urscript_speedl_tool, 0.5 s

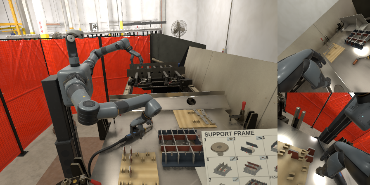R -41 565 801, -1 100 2, -94 -1 34, 14, tips 21 22 125, 25 61 125, 6 44 74, -13 40 66. L -31 228 1383, 0 100 -1, -97 0 23, 45, tips 17 -16 123, 26 -78 125, 6 -77 125, -15 -78 121. Base. Camera 714, -2 34 94, 100 5 0

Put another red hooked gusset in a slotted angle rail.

speedl(in_tool([0.045, 0.052, 0.013, 0.02, 0.02, -0.60]), a=5) # right
rq_move(216) # right
set_thumb([0.000, 0.000, 0.000]) # right
set_index([0.000, 0.000, 0.000]) # right
set_middle([0.000, 0.000, 0.000]) # right
set_ring([0.000, 0.000, 0.000]) # right
speedl(in_tool([0.000, 0.000, 0.000, 0.00, 0.00, 0.00]), a=5) # left
rq_move(136) # left
set_thumb([0.000, 0.000, 0.000]) # left
set_index([0.000, 0.000, 0.000]) # left
set_middle([0.000, 0.000, 0.000]) # left
set_ring([0.000, 0.000, 0.000]) # left
set_base([0.000, 0.000, 0.000])
